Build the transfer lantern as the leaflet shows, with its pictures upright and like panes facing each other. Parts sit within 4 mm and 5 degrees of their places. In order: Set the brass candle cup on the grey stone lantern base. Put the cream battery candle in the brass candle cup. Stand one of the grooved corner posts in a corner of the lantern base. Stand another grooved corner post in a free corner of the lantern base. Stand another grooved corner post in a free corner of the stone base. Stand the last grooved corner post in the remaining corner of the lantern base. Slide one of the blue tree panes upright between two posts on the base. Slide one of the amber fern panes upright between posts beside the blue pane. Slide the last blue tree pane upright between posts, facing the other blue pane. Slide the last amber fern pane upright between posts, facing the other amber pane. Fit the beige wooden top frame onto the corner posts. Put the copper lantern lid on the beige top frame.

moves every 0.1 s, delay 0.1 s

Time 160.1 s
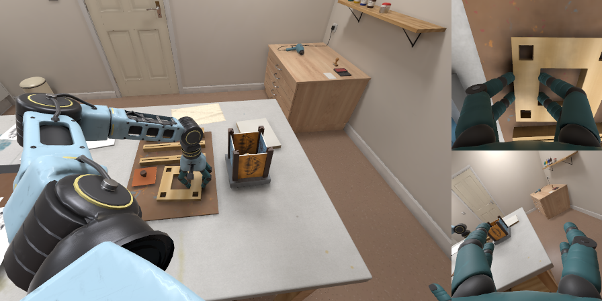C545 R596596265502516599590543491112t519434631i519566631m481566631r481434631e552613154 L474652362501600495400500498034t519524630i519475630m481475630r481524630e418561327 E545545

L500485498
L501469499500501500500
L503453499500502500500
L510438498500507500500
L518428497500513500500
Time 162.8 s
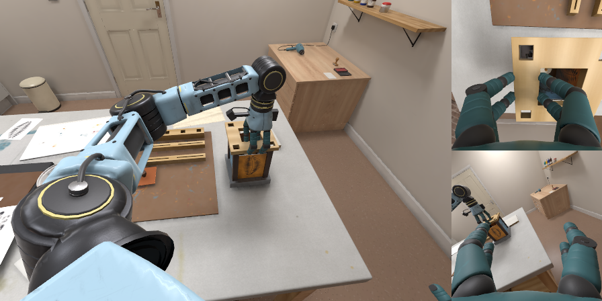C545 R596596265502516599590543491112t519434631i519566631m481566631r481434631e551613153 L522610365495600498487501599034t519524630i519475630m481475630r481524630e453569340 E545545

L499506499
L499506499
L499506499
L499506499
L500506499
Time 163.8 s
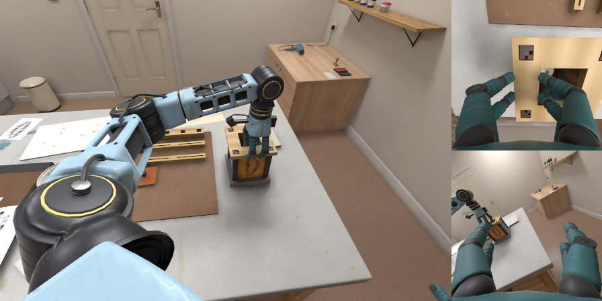C545 R596596265502516599590543491112t519434631i519566631m481566631r481434631e551613153 L522616365495600499487500599034t519524630i519475630m481475630r481524630e453570340 E545545

hold
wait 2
L500501499t500489497i500519494m500518494r500483494
Lt500499500i500499500m500499500r500499500
Lt500502500i500498500m500498500r500502500
Lt500504500i500496500m500496500r500504500
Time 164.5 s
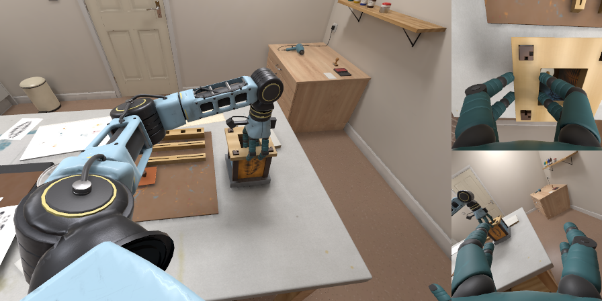C545 R596596265502516599590543491112t519434631i519566631m481566631r481434631e551613153 L522617365495600499487500599036t519525630i519473630m481473630r481526630e453571340 E545545

Lt500507500i500494500m500494500r500507500
Lt500508500i500493500m500493500r500508500
Lt500505501i500495501m500495501r500506501
L499499498r500503501
L499495498
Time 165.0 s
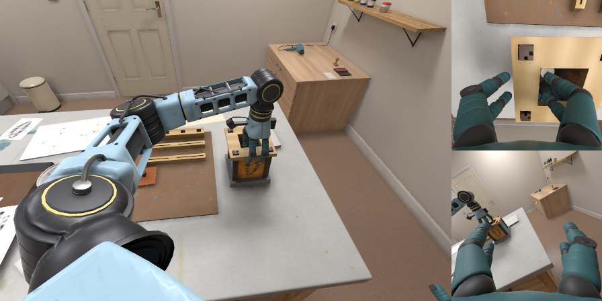C545 R596596265502516599590543491112t519434631i519566631m481566631r481434631e551613153 L522618365495600499487500599052t519534630i519466631m481466631r481534631e453571340 E545545

L499488499
L498478499
L497468499500499500500
L491467500500496501500
L481475501500492501500
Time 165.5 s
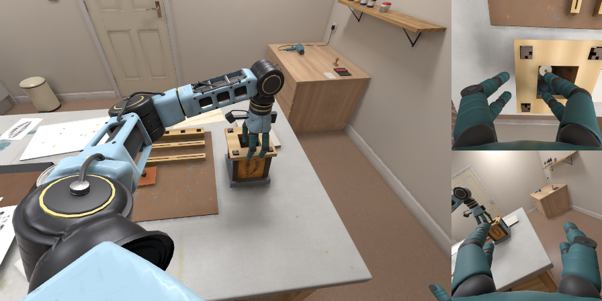C545 R596596265502516599590543491112t519434631i519566631m481566631r481434631e551613153 L521611365495600499486500599052t519534631i519466631m481466631r481534631e453570340 E545545

L466486502499486502500t500495500i500510500m500510500r500495500
L449494504499480503500
L434498505498474504500t500495500i500505500m500505500r500495500
L422499506498470504500t500495500i500505500m500505500r500495500
L415499507497466505500t500495500r500495500
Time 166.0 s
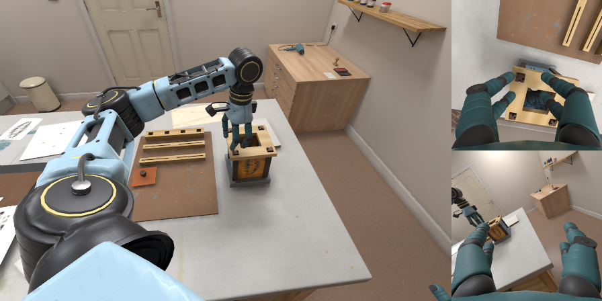C545 R596596265502516599590543491112t519434631i519566631m481566631r481434631e551613153 L504606367493600497463500593040t519529631i519473632m481473632r481530631e442566339 E545545

L411499507497465505500t500499500i500502499m500502499r500499500
L410504507496464505500t500495499i500510497m500510497r500491498
L410512507496464504500t500499500i500501500m500501500r500499500
L412524507496465504500t500495499i500507498m500507498r500492498
L415536506496466504500t500500501i500496501m500496501r500501501e470479472
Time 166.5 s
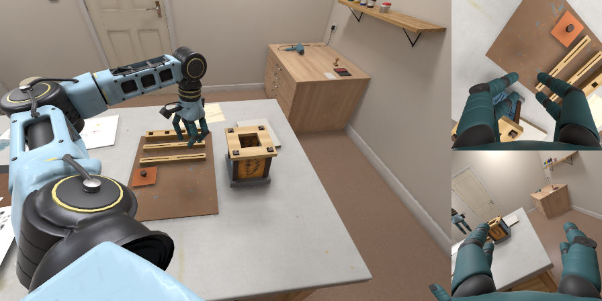C545 R596596265502516599590543491112t519434631i519566631m481566631r481434631e552613153 L470608370491599488424501565028t519524631i519479630m481479630r481523631e419556327 E545545

L419546506496468503500
L422553506496469503500
L427556505497471502500t500501500
L434555504498474502500
L447548503498479502500
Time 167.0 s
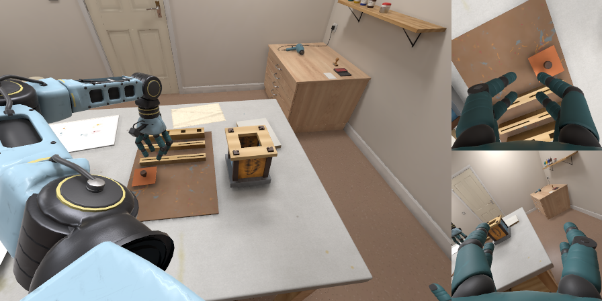C545 R596596265502516599590543491112t519434631i519566631m481566631r481434631e552613153 L438628373495597478404501527032t519524631i519476631m481476631r481524631e411550319 E545545

L462535502499485502500
L477522501500491501500
L489511500
L495505499
hold
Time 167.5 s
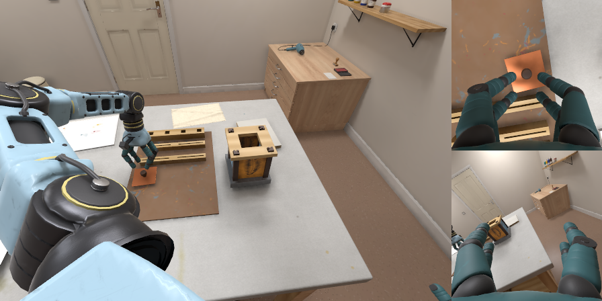C545 R596596265502516599590543491112t519434631i519566631m481566631r481434631e552613153 L425640374498597476400500509032t519524631i519476631m481476631r481524631e412552320 E545545

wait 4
L501498498
hold
hold
L501499499
hold
